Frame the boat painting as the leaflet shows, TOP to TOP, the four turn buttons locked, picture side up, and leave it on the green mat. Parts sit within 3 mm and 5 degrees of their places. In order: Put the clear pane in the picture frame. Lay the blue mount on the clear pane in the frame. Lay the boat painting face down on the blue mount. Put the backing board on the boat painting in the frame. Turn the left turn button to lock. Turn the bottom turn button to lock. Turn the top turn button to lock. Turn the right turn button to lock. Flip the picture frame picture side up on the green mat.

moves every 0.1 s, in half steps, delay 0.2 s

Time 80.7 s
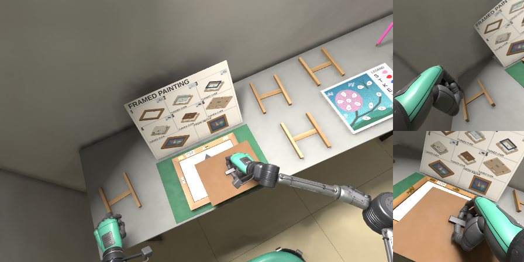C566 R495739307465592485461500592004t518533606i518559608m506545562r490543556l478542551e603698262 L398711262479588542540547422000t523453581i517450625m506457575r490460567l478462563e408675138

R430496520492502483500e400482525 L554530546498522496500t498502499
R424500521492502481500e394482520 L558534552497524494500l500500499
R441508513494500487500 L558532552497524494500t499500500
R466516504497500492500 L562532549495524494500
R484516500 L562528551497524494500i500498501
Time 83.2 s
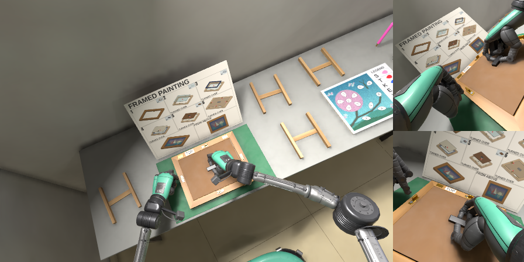C566 R477748314462592488461496592004t519533605i519560608m506545563r490543556l478542551e583702263 L440742301517592536491538408000t521456580i518452624m506456574r490460567l478462560e418704179

R504550500 L516508516
L514504515
L520504514i499498501
L525504511i499497501
L527504507i499496501
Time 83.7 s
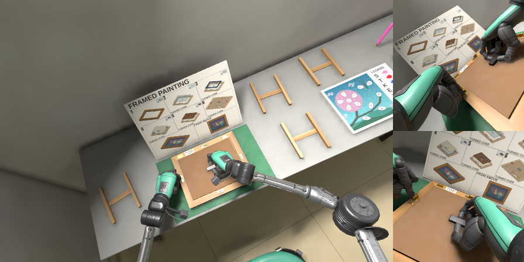C566 R476748314462592488461495592004t519533605i519560608m506545563r490543556l478542551e583702263 L443743303516592536491538408000t521456580i518455624m506456574r490460567l478462560e420705181

L528502501
L529502493i499497501
L528504485i499497501
R501504506500500500500 L493506511498500500500
Li501506498
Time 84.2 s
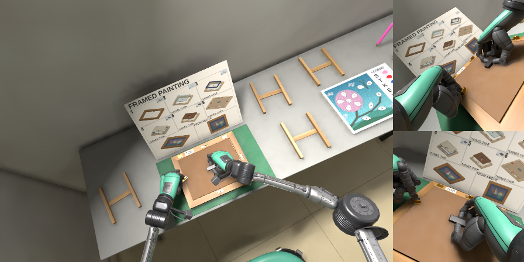C566 R476748314462592488461495592004t519533605i519560608m506545563r490543556l478542551e583702263 L447743301516592536491538408000t521456580i516445626m506456574r490460567l478462560e420707180

Li501506498
Rt501517490m500500499 Li500502499
R500508500 Li501504499
hold
R500512500 L506492497500498500500i501504499
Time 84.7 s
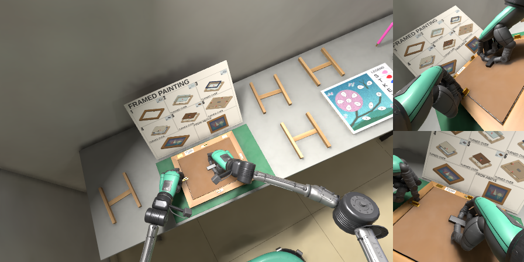C566 R476747315462592489461495592004t518533606i518560609m506545563r490543556l478542551e583702263 L445744303516592536491537408000t521456580i517451625m506456574r490460567l478462560e420706181

R500522500 L519470492500496498500i500501500
R502530500 L536462478502492496500
R502540500 L553476456501488494500
R502546500 L561498439499486494500
L565504436499486494500i500499500
